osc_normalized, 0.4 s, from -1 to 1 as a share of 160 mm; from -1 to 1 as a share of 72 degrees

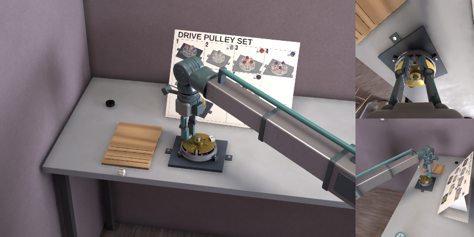R 734 -497 68, 0 0 -100, -48 -88 0, 19. Base. Camera 457 972 1185, 17 -80 -58, -98 -20 0

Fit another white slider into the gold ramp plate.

[0.000, 0.000, 0.000, 0.000, 0.000, 0.007, 0.29, 0.000, 0.000, 0.000]
